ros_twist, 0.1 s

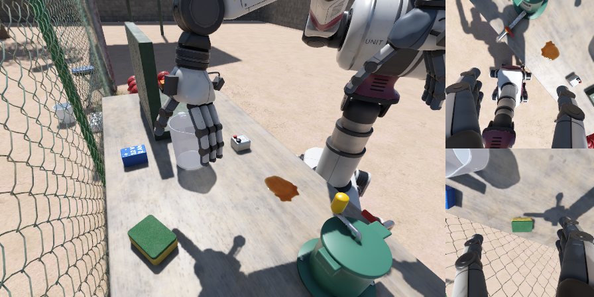R 659 -461 211, 21 -6 -98, 26 97 -1, 126, tips 0 -75 145, 23 74 147, 0 74 147, -23 74 147. L 454 -81 309, 0 0 -100, 0 -100 0, 126, tips 0 76 145, 23 -74 147, 0 -74 147, -23 -74 147. Camera 986 -267 466, -77 -26 -59, -34 94 4

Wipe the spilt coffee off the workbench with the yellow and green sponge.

right_twist: {linear: {x: 0.172, y: -0.011, z: -0.005}, angular: {x: 0.03, y: -0.08, z: -0.14}}
right_gripper: {position: 0.126}
right_thumb: {thumb_x: 0.000, thumb_y: 0.000, thumb_z: 0.000}
right_index: {index_x: 0.000, index_y: 0.000, index_z: 0.000}
right_middle: {middle_x: 0.000, middle_y: 0.000, middle_z: 0.000}
right_ring: {ring_x: 0.000, ring_y: 0.000, ring_z: 0.000}
left_twist: {linear: {x: 0.000, y: 0.000, z: 0.000}, angular: {x: 0.00, y: 0.00, z: 0.00}}
left_gripper: {position: 0.126}
left_thumb: {thumb_x: 0.000, thumb_y: 0.000, thumb_z: 0.000}
left_index: {index_x: 0.000, index_y: 0.000, index_z: 0.000}
left_middle: {middle_x: 0.000, middle_y: 0.000, middle_z: 0.000}
left_ring: {ring_x: 0.000, ring_y: 0.000, ring_z: 0.000}
